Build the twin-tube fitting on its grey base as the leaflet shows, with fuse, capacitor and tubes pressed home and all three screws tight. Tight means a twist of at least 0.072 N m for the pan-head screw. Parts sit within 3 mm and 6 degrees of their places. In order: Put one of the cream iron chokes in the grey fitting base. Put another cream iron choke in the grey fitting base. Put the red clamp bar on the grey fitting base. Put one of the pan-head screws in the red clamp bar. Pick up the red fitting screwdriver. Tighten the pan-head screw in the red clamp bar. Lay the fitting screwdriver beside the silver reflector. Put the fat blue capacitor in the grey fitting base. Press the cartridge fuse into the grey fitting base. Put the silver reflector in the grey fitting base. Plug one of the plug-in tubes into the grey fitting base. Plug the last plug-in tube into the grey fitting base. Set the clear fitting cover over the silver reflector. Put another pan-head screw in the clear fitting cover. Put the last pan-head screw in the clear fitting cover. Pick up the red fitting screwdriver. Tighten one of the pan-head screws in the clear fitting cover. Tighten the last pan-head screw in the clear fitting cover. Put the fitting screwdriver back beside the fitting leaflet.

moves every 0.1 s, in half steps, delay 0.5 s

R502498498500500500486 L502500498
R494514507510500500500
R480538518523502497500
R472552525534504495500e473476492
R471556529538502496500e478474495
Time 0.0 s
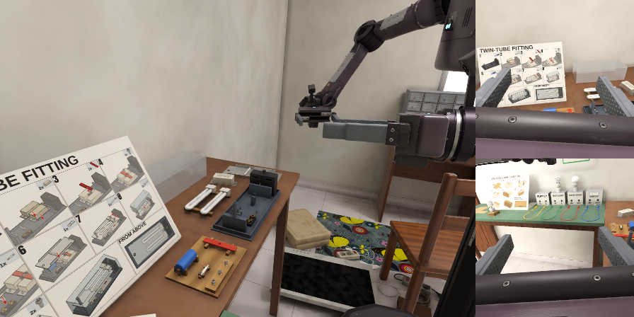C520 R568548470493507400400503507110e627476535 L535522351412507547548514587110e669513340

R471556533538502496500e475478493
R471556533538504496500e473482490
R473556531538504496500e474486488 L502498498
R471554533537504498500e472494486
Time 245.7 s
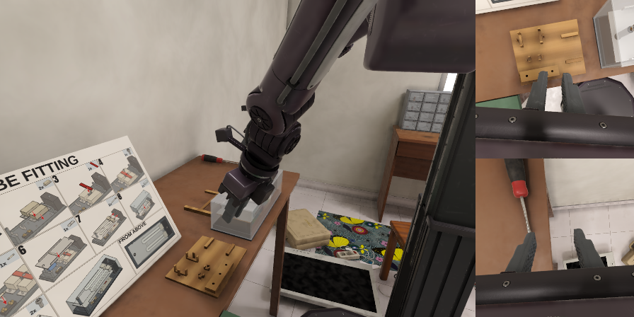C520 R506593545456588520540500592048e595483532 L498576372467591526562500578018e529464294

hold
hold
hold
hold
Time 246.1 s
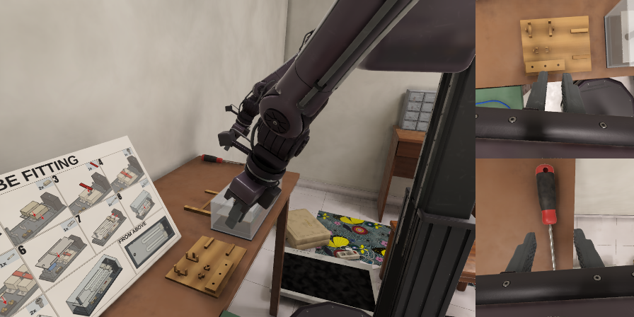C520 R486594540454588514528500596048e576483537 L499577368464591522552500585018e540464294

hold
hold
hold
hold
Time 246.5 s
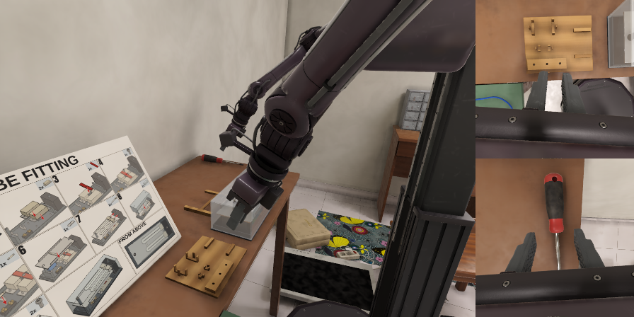C520 R486593539454588514528499596048e575483538 L500576366464591522551500586018e541464293

hold
R502520502
R498542508500502502500
R499532504
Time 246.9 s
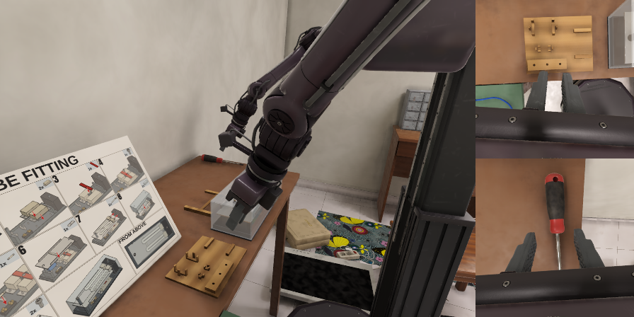C520 R485594539454588513528500596048e575483538 L499577367464591522552500586018e541464294

R502508502
L502498500
hold
hold
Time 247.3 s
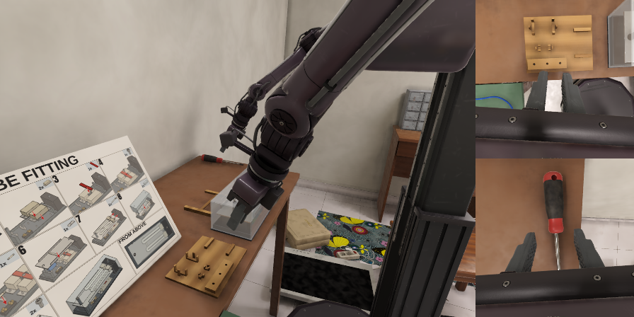C520 R485598540454588514528500596048e573486536 L500576367464591522551500586018e541464294

hold
R492516500
R481532502
R479538504500502498500
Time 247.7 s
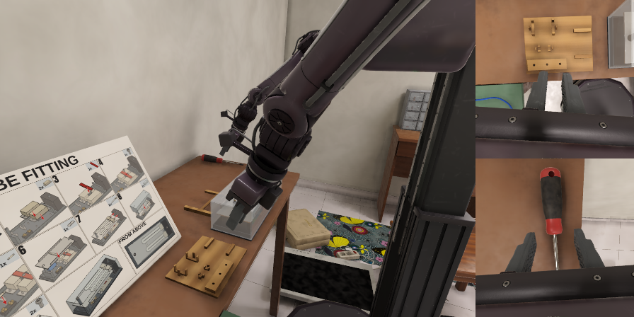C520 R485599540453587514528500596048e573487536 L499576367464591522552500586018e541464294

R481534504
R485530503
R489522504
hold
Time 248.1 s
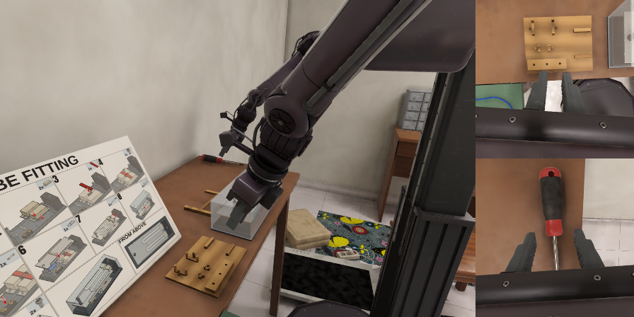C520 R483603540453587514528500596048e570489533 L499576367464591522551500586018e541464294

hold
R502498500
R502498500500500500469
hold
